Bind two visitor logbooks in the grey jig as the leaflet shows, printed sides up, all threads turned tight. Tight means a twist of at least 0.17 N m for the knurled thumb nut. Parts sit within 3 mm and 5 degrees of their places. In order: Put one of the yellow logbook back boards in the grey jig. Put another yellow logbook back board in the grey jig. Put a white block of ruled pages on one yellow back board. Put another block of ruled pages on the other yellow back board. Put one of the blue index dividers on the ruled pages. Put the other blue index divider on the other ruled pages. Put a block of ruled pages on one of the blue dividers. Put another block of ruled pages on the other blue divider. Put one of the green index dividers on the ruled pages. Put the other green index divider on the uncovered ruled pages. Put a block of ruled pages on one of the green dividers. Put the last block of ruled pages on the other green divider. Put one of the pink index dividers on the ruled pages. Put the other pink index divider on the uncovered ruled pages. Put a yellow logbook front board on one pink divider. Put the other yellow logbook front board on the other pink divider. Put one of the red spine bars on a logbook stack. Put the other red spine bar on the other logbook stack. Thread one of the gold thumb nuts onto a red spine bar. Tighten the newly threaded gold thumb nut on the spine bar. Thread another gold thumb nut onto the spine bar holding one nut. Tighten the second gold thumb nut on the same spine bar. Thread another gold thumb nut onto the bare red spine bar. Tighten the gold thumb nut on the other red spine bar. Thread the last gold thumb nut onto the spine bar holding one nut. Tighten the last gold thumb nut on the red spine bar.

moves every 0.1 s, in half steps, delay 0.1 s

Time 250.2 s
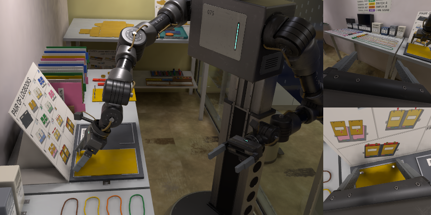C527 R435685504444582491485500599104e477597563 L556666483423517439441518579110e660652564

R512484502
R532454506
R540440517
R535446537
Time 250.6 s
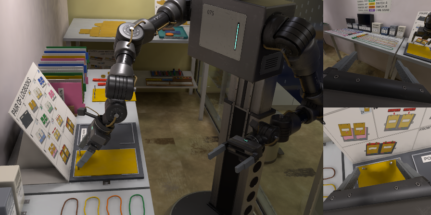C527 R440677505443582491485500599104e473591565 L556666483423517439441518579110e660652564

R520464561e450458537
R504484585e444454545
R497496604e444454552
R494500613e445456556
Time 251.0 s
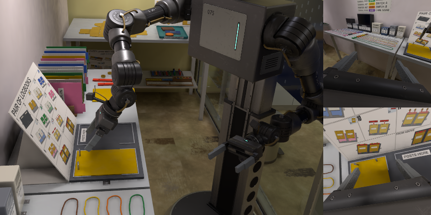C527 R442672524443582490484501599104e461582574 L556666483423517439441518579110e660652564

R493500615e452460554 Le500504500
R494502613e452474559
R494500611e454484564
R494502611e456490565
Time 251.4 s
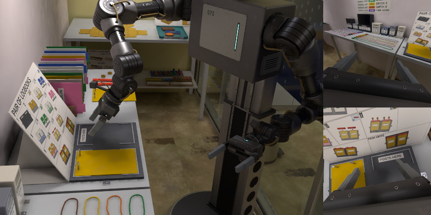C527 R441672548443582490484501599104e451576587 L556666483423517439441518579110e660652564

R492500612
R493500609
R495502609
R495500609
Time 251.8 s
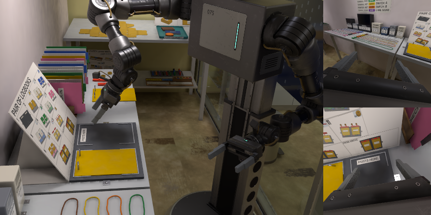C527 R440672568444582491484501599104e443574602 L556666483423517439441518579110e660652564

R492500610
R492500610e476496585
R495500609
R496500607
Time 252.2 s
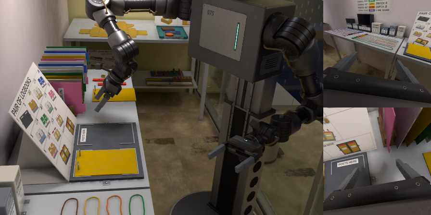C527 R438672592444582491485500599104e438574621 L556666483423517439441518579110e660652564

R494500607
R493500609
R494500607
R496502606e541528712
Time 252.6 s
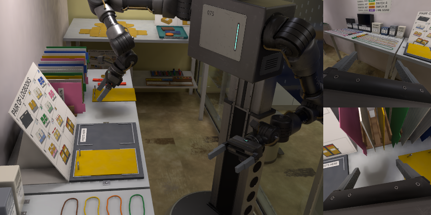C527 R437672615444582491485500599104e437576653 L556666483423517439441518579110e660652564

R496500606e580532734
R496500607500500500500e615526732
R496498607e639510704
R493494609
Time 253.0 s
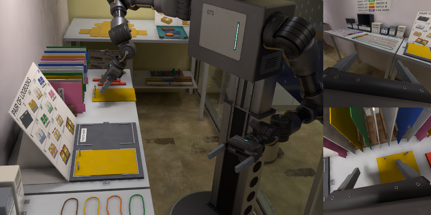C527 R436672638444582492485499599104e458581698 L556666483423517439441518579110e660652564

R493492587
R494494543
R497498507
hold
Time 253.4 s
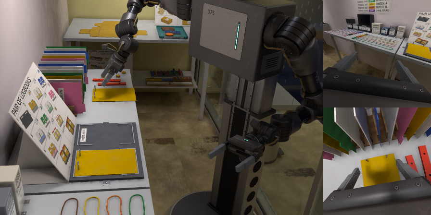C527 R435671649444582491485500599104e474580713 L556666483423517439441518579110e660652564

hold
hold
hold
hold
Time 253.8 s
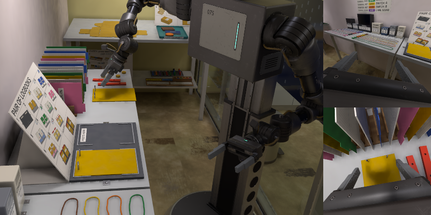C527 R435671649444582491485500599104e474580713 L556666483423517439441518579110e660652564

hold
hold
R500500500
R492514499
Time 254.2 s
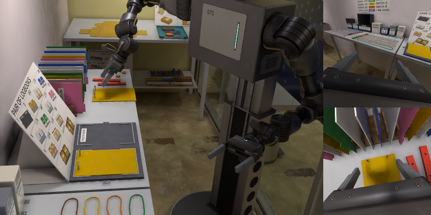C527 R435672649444582491485500599104e474580713 L556666483423517439441518579110e660652564

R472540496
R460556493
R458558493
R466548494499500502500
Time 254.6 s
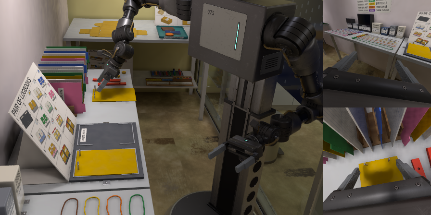C527 R428682648444582491485500599104e466582707 L556666483423517439441518579110e660652564

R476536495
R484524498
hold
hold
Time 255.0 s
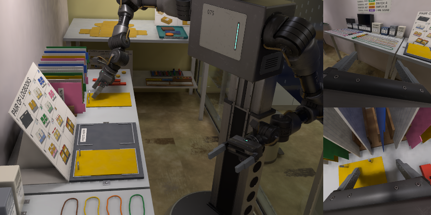C527 R424687647443582491485500599104e462584703 L556666483423517439441518579110e660652564

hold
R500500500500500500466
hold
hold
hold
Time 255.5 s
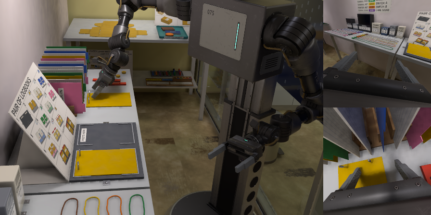C527 R424687647443582491485500599076e462584703 L556666483423517439441518579110e660652564

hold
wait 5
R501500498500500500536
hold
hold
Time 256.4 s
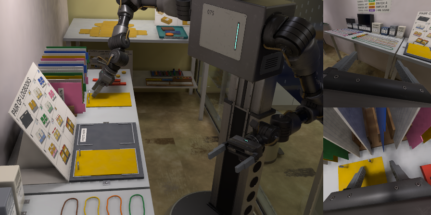C527 R424687647443582491485500599079e462584703 L556666483423517439441518579110e660652564

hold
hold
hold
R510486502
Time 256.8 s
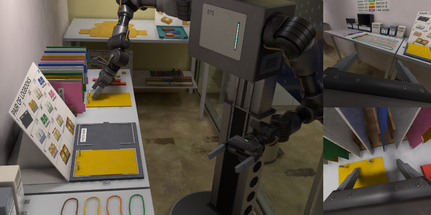C527 R424687647443582491485500599106e462584703 L556666483423517439441518579110e660652564

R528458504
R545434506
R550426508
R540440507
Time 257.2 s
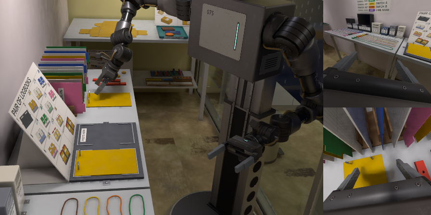C527 R430678648443582491485500599106e471580711 L556666483423517439441518579110e660652564

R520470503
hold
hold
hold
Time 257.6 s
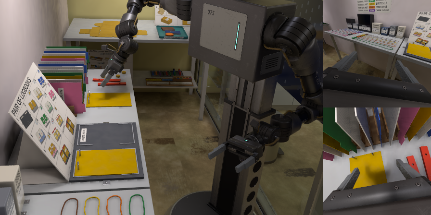C527 R434672649443582491485500599106e473580713 L556666483423517439441518579110e660652564

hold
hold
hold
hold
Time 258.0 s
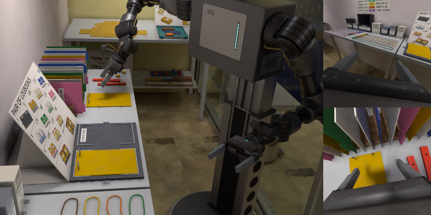C527 R434672649443582491485500599106e473580713 L556666483423517439441518579110e660652564

R492500471
R485498443
R480498428
R480500435
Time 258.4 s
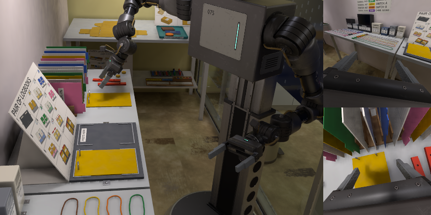C527 R433672641443582491485500599106e463581703 L556666483423517439441518579110e660652564

R488500459
hold
R502498501
R501498503501500498500
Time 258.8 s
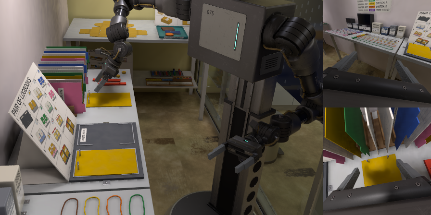C527 R430672634443582491485500599106e457582697 L556666483423517439441518579110e660652564

hold
hold
hold
hold
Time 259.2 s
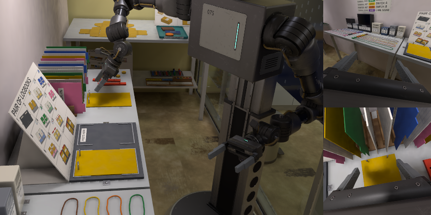C527 R430672634444582491485500599106e457582697 L556667483423517439441518579110e660652564

hold
hold
R481530495
R462556494
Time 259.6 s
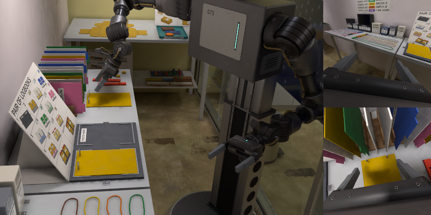C527 R430672634444582491485500599106e456583696 L556666483423517439441518579110e660652564

R458560497499500502500
R465550497
R472540496
R479530494
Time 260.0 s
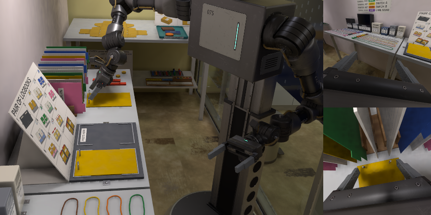C527 R422684633443582491485500599106e454587692 L556666483423517439441518579110e660652564

R488516498
hold
R500500500
hold
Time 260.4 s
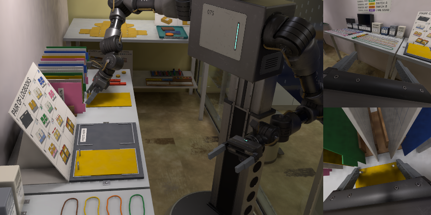C527 R420687633443582491485500599106e454588691 L556666483423517439441518579110e660652564

R501500498500500500464
hold
hold
hold
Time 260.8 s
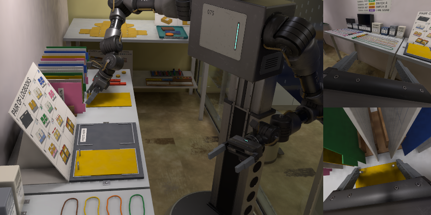C527 R420688633443582491485500599099e454588691 L556666483423517439441518579110e660652564

hold
hold
hold
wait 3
R500492500
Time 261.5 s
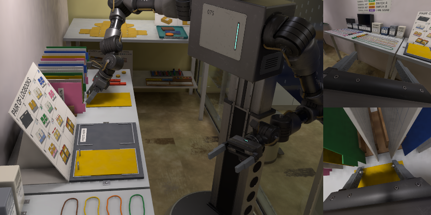C527 R420688633443582491485500599085e454588691 L556666483423517439441518579110e660652564

R500480500
R500458500
R502440494
R504442474
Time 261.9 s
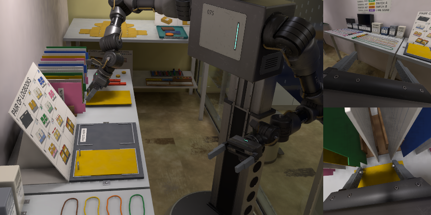C527 R419681633443582491485500599085e455585694 L556666483423517439441518579110e660652564

R506460451503502499500
R506480423
R508494400503500499500
R511502391
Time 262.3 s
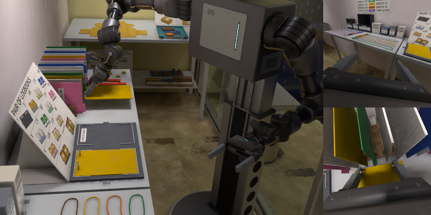C527 R421674621443582491485500599085e445585677 L556666483423517438441518579110e660652564

R511504391503500499500e449504348
R515502382501500498500
R517502370500496496500
R520502360e489492364 L504504491
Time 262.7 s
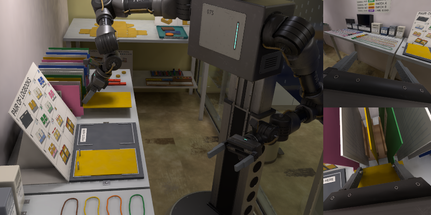C527 R423675599443582497488495599085e437586646 L556666484423517439441518579110e660652564

R520502360e499474361
R520502367495494496500e507474372
R500500494500500500500e499500502 B500500500
R495500502500500500500e498506527 B500500501
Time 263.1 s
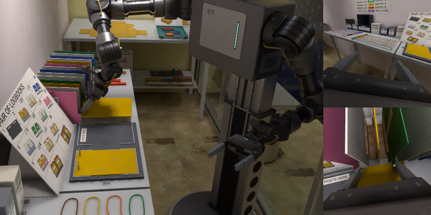C527 R425675589444583503491489599098e438583627 L556665486422516439442518579110e660651564

R498504489501496498500e501500515 L499510480
R502500484 L500502496
hold
R500500487
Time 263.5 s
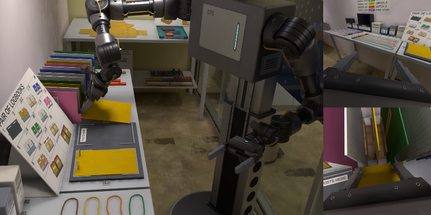C527 R424675591443582504490488599085e437583628 L556666484423516439441518579110e660652564

R502502490
R503500493
R502500494 L499500497
L500500500
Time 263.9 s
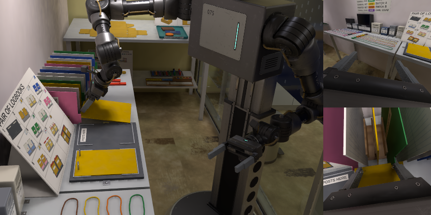C527 R424675591443582504490489599085e437583629 L556666483423517439441518579110e660652564

R503500497
R513500499e502490490
R527500502e500482477 L501500498
R533500504e504480465
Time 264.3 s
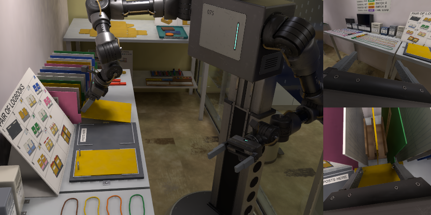C527 R425675591443582503489490599085e437581627 L556666483423517439441518579110e660652564

R533500504e503480463
R529500481499500497500e504484455
R521500448498498495500
R517502425498498493500
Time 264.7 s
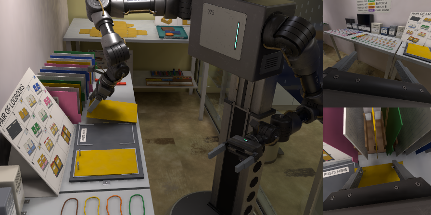C527 R432675588444583502489491599085e439578618 L556666483423517439441518579110e660652564

R514500416496498492500
R515500414495496492500
R514500416496496492500
R512500415496496492500
